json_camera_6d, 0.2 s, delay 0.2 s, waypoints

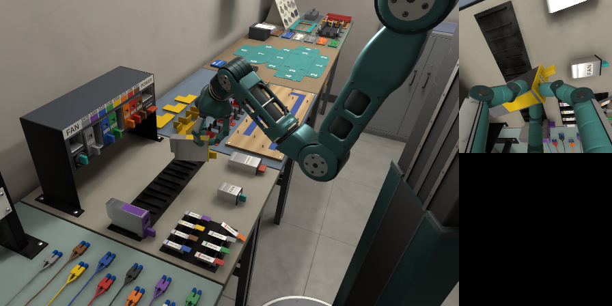R -65 -38 969, -23 78 58, 37 62 -69, 20, tips 0 -21 152, 12 7 150, -17 10 152. Base. Camera 684, 7 -81 -58
{"arm": {"position": [-0.065, -0.038, 0.969], "rotation": [0.899, -0.057, 0.435, 0.374, 0.617, -0.692], "gripper": 0.020, "thumb": [0.000, -0.021, 0.152], "index": [0.012, 0.007, 0.150], "middle": [-0.017, 0.010, 0.152]}, "base": [0.000, 0.000, 0.000]}

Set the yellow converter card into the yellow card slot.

{"arm": {"position": [-0.147, -0.067, 0.925], "rotation": [0.954, 0.092, 0.284, 0.157, 0.655, -0.740], "gripper": 0.005, "thumb": [0.000, 0.005, 0.138], "index": [-0.012, -0.008, 0.131], "middle": [0.013, -0.008, 0.130]}, "base": [0.000, 0.000, 0.000]}
